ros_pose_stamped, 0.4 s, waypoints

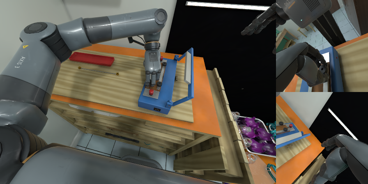R 522 -303 321, 0 0 -100, 97 26 0, 96, tips 17 -13 122, 29 106 123, 6 107 125, -18 107 121. L 478 34 112, 0 -1 -100, 95 30 0, 27, tips 17 -25 123, 25 -68 125, 6 -69 125, -13 -40 67. Base. Camera 123 15 481, 59 12 -80, 19 -98 0
right_pose: {position: {x: 0.5222, y: -0.3027, z: 0.3205}, orientation: {x: 0.609, y: 0.793, z: -0.002, w: 0.000}}
right_gripper: {position: 0.0960}
right_thumb: {thumb_x: 0.0169, thumb_y: -0.0128, thumb_z: 0.1219}
right_index: {index_x: 0.0291, index_y: 0.1060, index_z: 0.1235}
right_middle: {middle_x: 0.0056, middle_y: 0.1070, middle_z: 0.1246}
right_ring: {ring_x: -0.0180, ring_y: 0.1069, ring_z: 0.1211}
left_pose: {position: {x: 0.4776, y: 0.0340, z: 0.1123}, orientation: {x: 0.591, y: 0.806, z: -0.004, w: 0.003}}
left_gripper: {position: 0.0266}
left_thumb: {thumb_x: 0.0167, thumb_y: -0.0253, thumb_z: 0.1234}
left_index: {index_x: 0.0254, index_y: -0.0681, index_z: 0.1248}
left_middle: {middle_x: 0.0056, middle_y: -0.0687, middle_z: 0.1246}
left_ring: {ring_x: -0.0131, ring_y: -0.0401, ring_z: 0.0666}
base: {forward: 0.0000, left: 0.0000, turn_left: 0.000}

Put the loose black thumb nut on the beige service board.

right_pose: {position: {x: 0.5222, y: -0.3031, z: 0.3203}, orientation: {x: 0.609, y: 0.793, z: -0.002, w: 0.000}}
right_thumb: {thumb_x: 0.0168, thumb_y: -0.0127, thumb_z: 0.1219}
right_index: {index_x: 0.0291, index_y: 0.1059, index_z: 0.1235}
right_ring: {ring_x: -0.0180, ring_y: 0.1068, ring_z: 0.1211}
left_pose: {position: {x: 0.4780, y: 0.0332, z: 0.1119}, orientation: {x: 0.591, y: 0.807, z: -0.002, w: 0.003}}
left_gripper: {position: 0.0159}
left_thumb: {thumb_x: 0.0167, thumb_y: -0.0303, thumb_z: 0.1234}
left_index: {index_x: 0.0244, index_y: -0.0615, index_z: 0.1248}
left_middle: {middle_x: 0.0056, middle_y: -0.0637, middle_z: 0.1246}
left_ring: {ring_x: -0.0131, ring_y: -0.0401, ring_z: 0.0667}
